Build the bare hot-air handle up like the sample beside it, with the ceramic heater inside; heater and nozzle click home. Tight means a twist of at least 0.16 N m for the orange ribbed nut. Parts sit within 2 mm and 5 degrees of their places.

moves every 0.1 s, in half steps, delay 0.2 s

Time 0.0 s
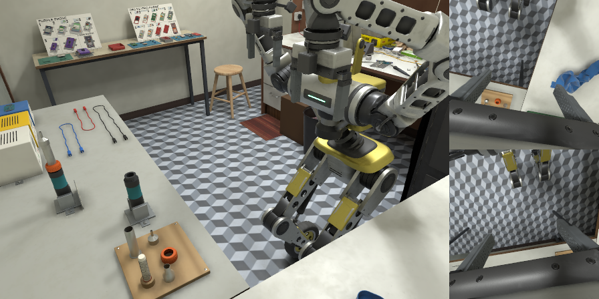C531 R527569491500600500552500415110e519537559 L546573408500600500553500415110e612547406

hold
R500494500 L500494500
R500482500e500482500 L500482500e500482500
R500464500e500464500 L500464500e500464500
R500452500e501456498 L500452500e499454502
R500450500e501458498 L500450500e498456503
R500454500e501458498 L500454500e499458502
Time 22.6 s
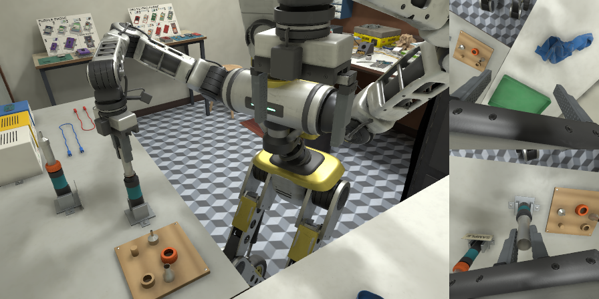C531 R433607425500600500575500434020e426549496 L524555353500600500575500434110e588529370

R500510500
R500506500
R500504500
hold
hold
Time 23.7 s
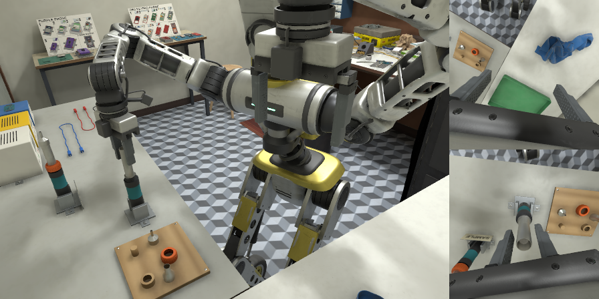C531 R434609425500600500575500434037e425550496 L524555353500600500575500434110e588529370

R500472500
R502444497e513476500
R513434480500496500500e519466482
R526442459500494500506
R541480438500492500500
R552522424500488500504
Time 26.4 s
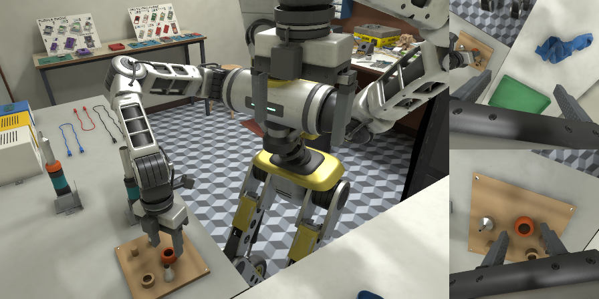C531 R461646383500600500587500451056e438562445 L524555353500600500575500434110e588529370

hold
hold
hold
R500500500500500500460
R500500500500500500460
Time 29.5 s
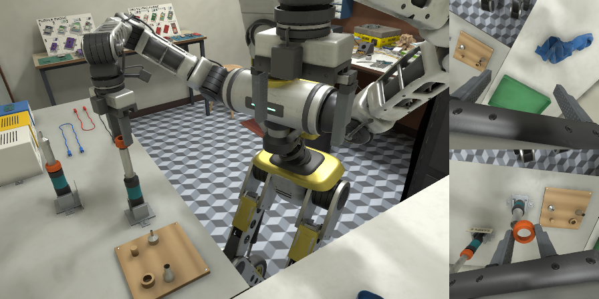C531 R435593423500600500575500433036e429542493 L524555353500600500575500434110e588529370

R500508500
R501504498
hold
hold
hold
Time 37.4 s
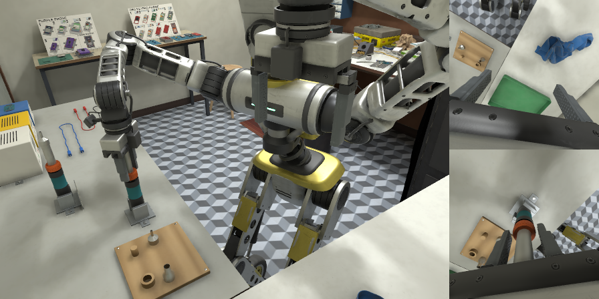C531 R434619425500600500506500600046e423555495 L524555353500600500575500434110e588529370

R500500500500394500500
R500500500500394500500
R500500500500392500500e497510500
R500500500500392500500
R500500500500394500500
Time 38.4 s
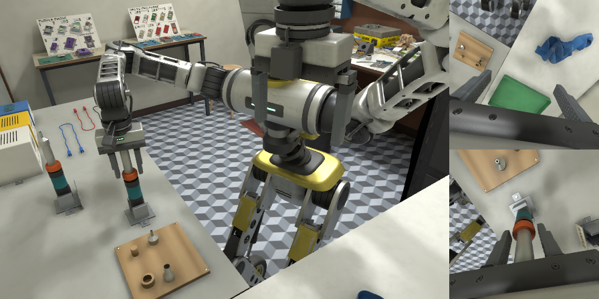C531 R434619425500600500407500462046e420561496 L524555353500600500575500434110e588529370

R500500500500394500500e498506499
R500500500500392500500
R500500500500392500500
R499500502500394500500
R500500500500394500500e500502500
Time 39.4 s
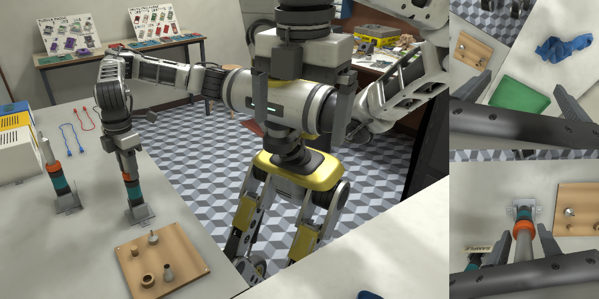C531 R434619425499600500574500433046e419566495 L524555353500600500575500434110e588529370

R500500500500438500500
R500500500501478498500
hold
hold
R500500500499522502481
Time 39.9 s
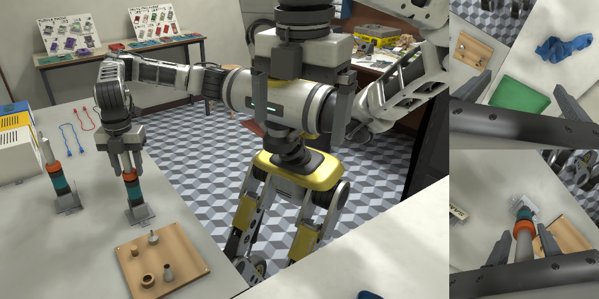C531 R434619425500600500600500495046e418568495 L524555353500600500575500434110e588529370

R500500500499548502500
R500500500500574500500e503490500
R500500500500594500500
R500500500500604500500
R500500500500606500500
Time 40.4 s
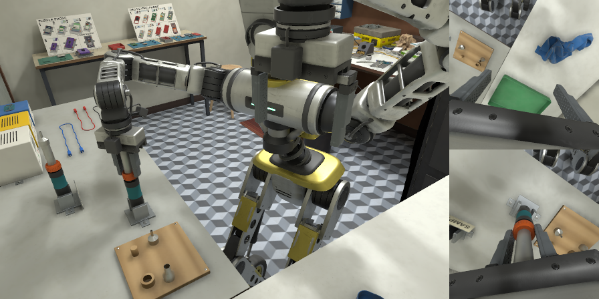C531 R434619425500600500593500463036e419567495 L524555353500600500575500434110e588529370

R500500500500604500500e503488500
R500500500500604500500
R500500500500604500500
R500500500500606500500e503490502
R500500500500606500500
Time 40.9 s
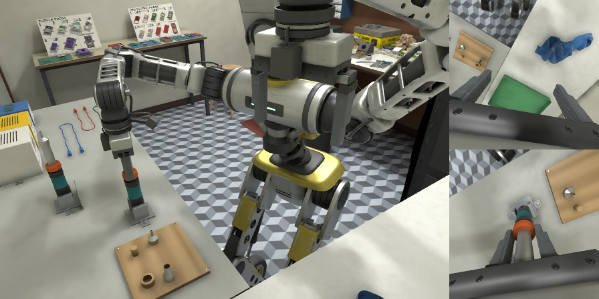C531 R434619425500600500521500402036e419565496 L524555353500600500575500434110e588529370

R500500500500604500500
R500500500500604500500e503488502
R500500500500604500500
R500500500500604500500
R500500500500606500500
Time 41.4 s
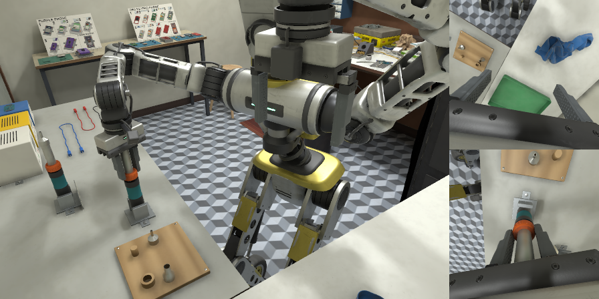C531 R434620425500600500430500428036e420562496 L524555353500600500575500434110e588529370

R500500500500606500500e504486501
R498500499500604500500
R498500499500604500500
R498498499500606500500e504488501
R498498499500606500500
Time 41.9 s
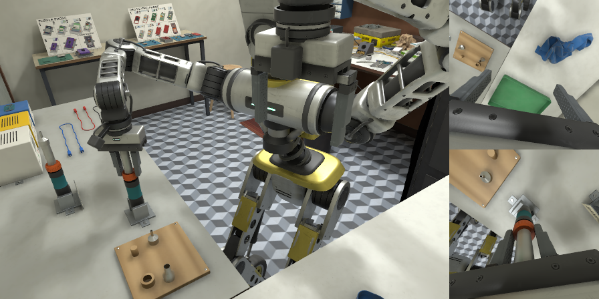C531 R434620425500600500404500528036e421559496 L524555353500600500575500434110e588529370

R498498499499604502500
R498498499499604502500e507484500
R498498499500606500500
R498498499500606500500
R498498499500604500500
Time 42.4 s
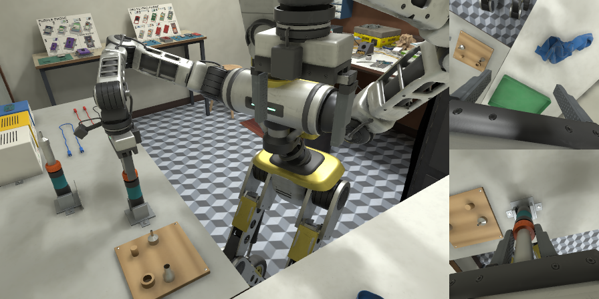C531 R434620425500600500461500592036e422556496 L524555353500600500575500434110e588529370

R498498499500604500500e508480499
R498498499500604500500
R498498499500604500500
R500498500500598500500
R500498500502562501500
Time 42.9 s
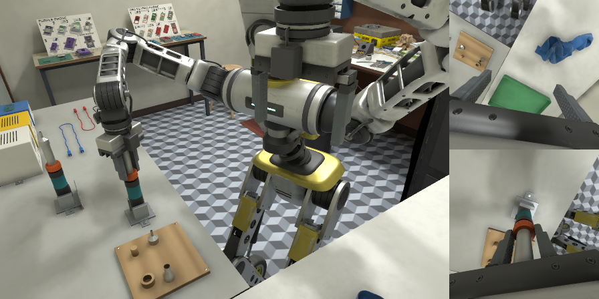C531 R434620425500600500555500584036e424552495 L524555353500600500575500434110e588529370

R500498500500522500500
R500498500500504500500
hold
R500498500500498500510
R500500500500486500500
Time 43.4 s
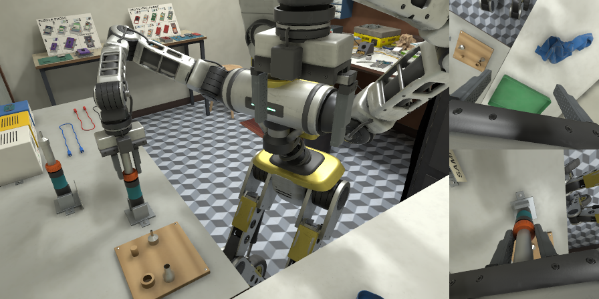C531 R434620425500600500587500549036e425551495 L524555353500600500575500434110e588529370

R500502500500468500500
R500502500500438500500e497506500
R500502500500410500500
R500500500500396500500
R500500500500394500500
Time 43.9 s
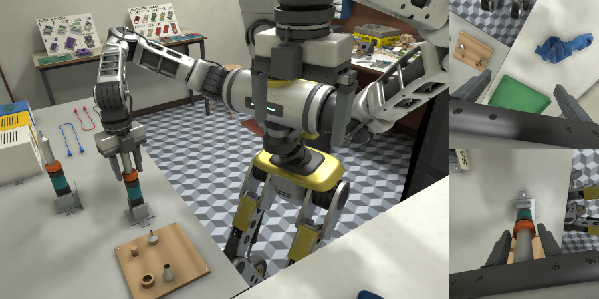C531 R434620425500600500572500570046e424552495 L524555353500600500575500434110e588529370

R499500502500394500500e496510499
R500500500500394500500
R500500500500394500500
R500502500500394500500
R500500500500394500500e496510502
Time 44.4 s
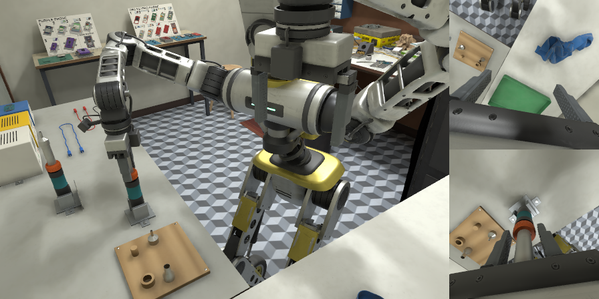C531 R434620425500600500471500596046e422557496 L524555353500600500575500434110e588529370

R500500500500394500500
R500500500500394500500
R500500500500394500500
R500500500500394500500e497508500
R500500500500394500500
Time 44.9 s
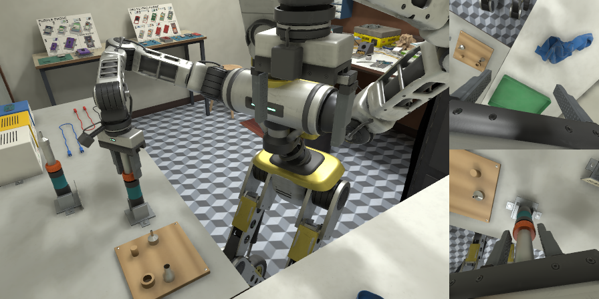C531 R434620425500600500404500528046e421560496 L524555353500600500575500434110e588529370

R500500500500394500500
R500500500500394500500e497508500
R500500500500394500500
R500500500500394500500
R500500500500394500500e497508500
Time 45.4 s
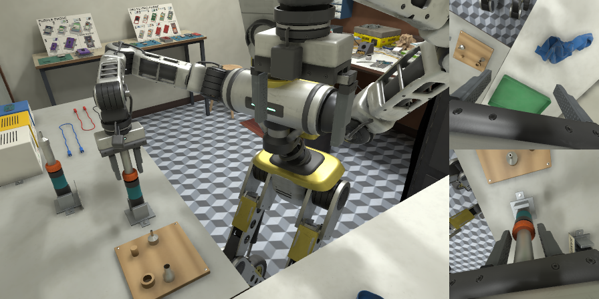C531 R434620425500600500418500442046e420562496 L524555353500600500575500434110e588529370

R500500500500394500500
R500500500500394500500
R500500500501394498500e498506499
R500500500500394500500
R500500500500392500500
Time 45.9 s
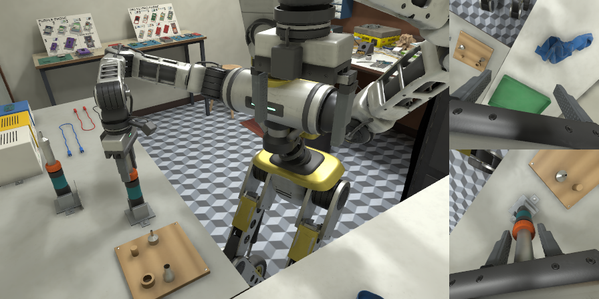C531 R434620425500600500505500400046e419565496 L524555353500600500575500434110e588529370

R500500500500392500500
R500500500500394500500e500504497
R500500500500394500500
R500500500500402500500
R500500500500438500500
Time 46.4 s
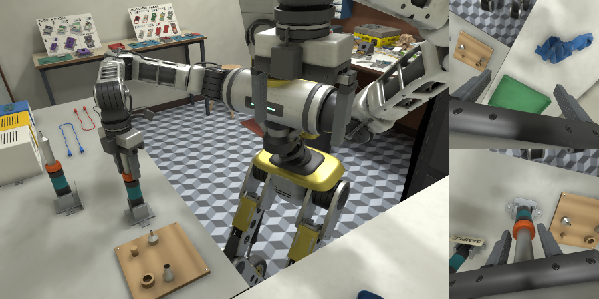C531 R434620425500600500587500450046e419567496 L524555353500600500575500434110e588529370

hold
R500500500
hold
R500500500500504500480
R500500500500522500500
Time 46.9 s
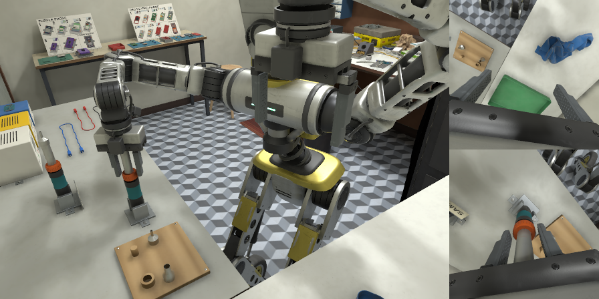C531 R434620425500600500600500496046e418568495 L524555353500600500575500434110e588529370

R500500500500546500500e503490500
R500500500500574500500
R500500500500594500500
R500500500500602500500
R500500500500604500500e503488500
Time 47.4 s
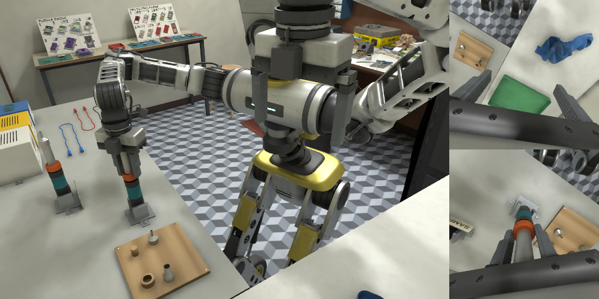C531 R434620425500600500589500455036e419567496 L524555353500600500575500434110e588529370

R500500500500604500500
R500500500500604500500
R500500500500606500500
R500500500500606500500e503488502
R500500500500604500500
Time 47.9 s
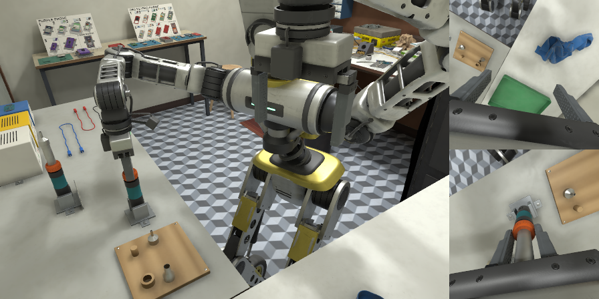C531 R434620425500600500522500402036e419565496 L524555353500600500575500434110e588529370

R500500500500604500500
R500500500500606500500e503490500
R500500500500606500500
R500500500500604500500
R500500500500604500500e504488501
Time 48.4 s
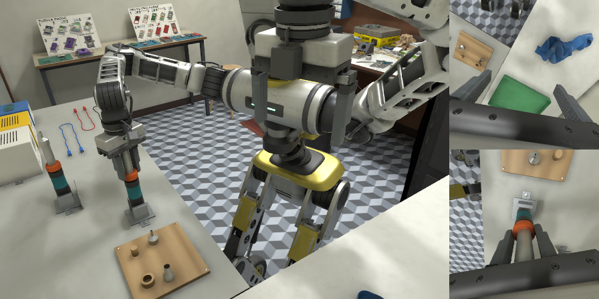C531 R434620425500600500424500435036e420562496 L524555353500600500575500434110e588529370

R500500500500604500500
R500498500500606500500
R498498499500606500500e504486501
R498498499500604500500
R498498499500604500500
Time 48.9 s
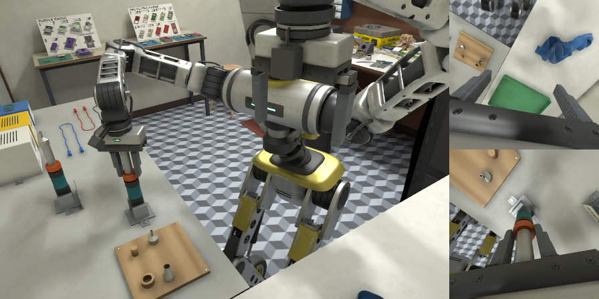C531 R434620425500600500404500528036e421559496 L524555353500600500575500434110e588529370

R498498499500606500500e506486499
R498498499500606500500
R498498499500604500500
R498498499500604500500
R498498499500606500500e507482500
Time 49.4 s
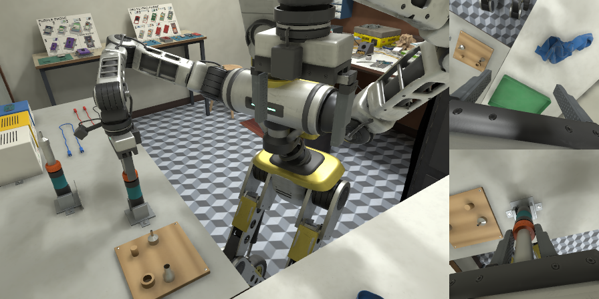C531 R434620425500600500461500592036e422557496 L524555353500600500575500434110e588529370

R498498499500606500500
R498498499502604501500
R498498499502604501500
R498498499500598500500e508480499
R500498500500562500500
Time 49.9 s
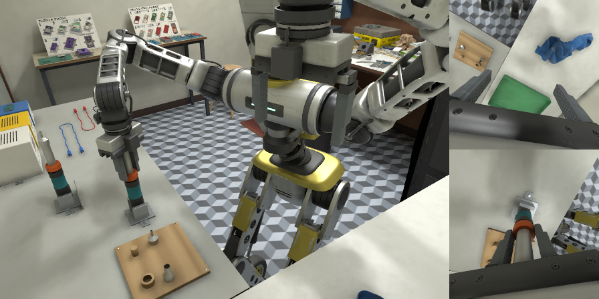C531 R434620425500600500555500584036e423553495 L524555353500600500575500434110e588529370

hold
hold
hold
R500498500500500500500
R500498500500498500510
R500498500500486500500
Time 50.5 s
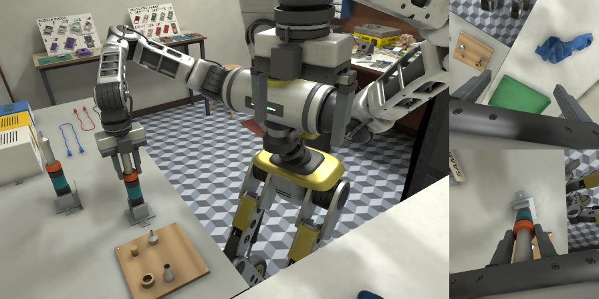C531 R434620425500600500587500550036e425551495 L524555353500600500575500434110e588529370

R500500500500470500500
R499502502500442500500
R500502500500416500500
R500502500500404500500
R500500500500402500500e497510498
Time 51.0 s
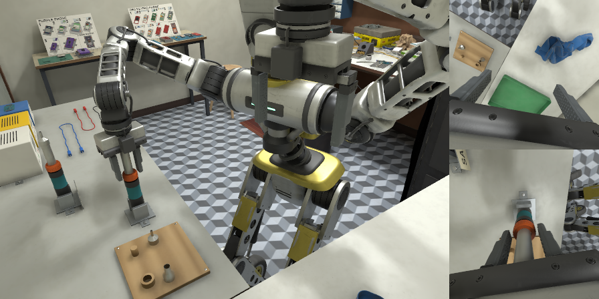C531 R434620425500600500572500569046e424552495 L524555353500600500575500434110e588529370

R500500500500402500500
R500500500500402500500
R500500500500402500500
R500500500500402500500
R500500500500402500500e497508500
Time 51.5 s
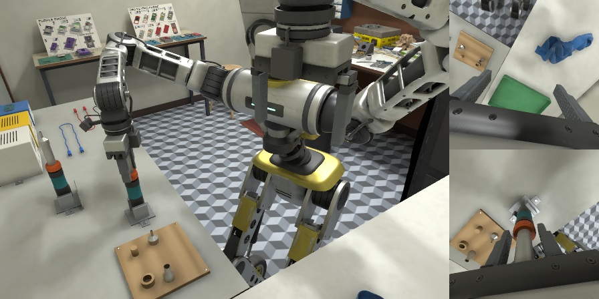C531 R434620425500600500489500599046e422556496 L524555353500600500575500434110e588529370

R500500500500402500500
R500500500500400500500
R500500500500400500500e496508502
R500500500500402500500
R500500500500402500500
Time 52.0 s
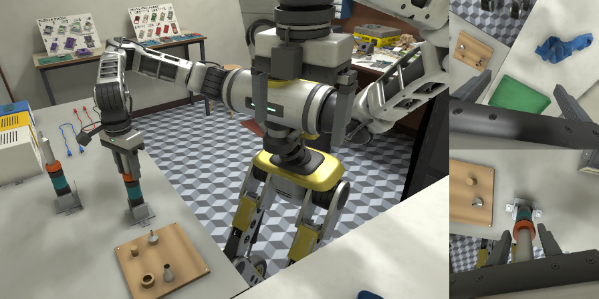C531 R434620425500600500409500542046e421559495 L524555353500600500575500434110e588529370

R500502500500402500500
R500500500498408499500e499506502
R500500500500442500500
hold
R500500500500498500500
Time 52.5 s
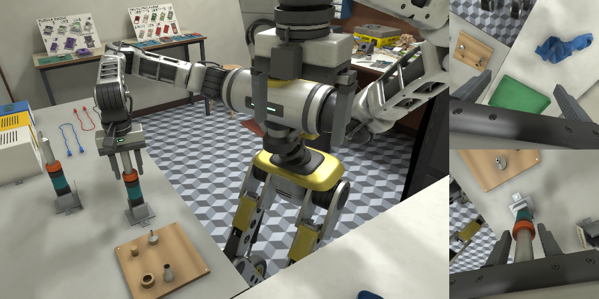C531 R434620425500600500407500463046e420562496 L524555353500600500575500434110e588529370

hold
R500500500500504500480
R500500500500522500500
R500500500500544500500
R500500500500568500500
